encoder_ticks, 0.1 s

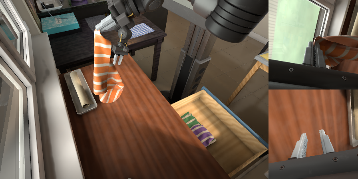R joints 39 43 -76 111 -39 -55 28, 465 -203 910, 47 16 -87, 88 -3 47, 31. L joints 97 29 -81 118 -67 -44 65, 625 75 1336, 81 -35 -47, -49 3 -87, 2. Torso joints 931. Camera 783 602 1606, -32 -57 -76, -86 51 -1
2488,2536,1187,3306,1600,1427,2364,31,3150,2380,1123,3390,1290,1545,2785,2,931

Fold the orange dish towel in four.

2481,2536,1181,3295,1632,1432,2337,31,3149,2380,1127,3389,1288,1546,2782,0,938
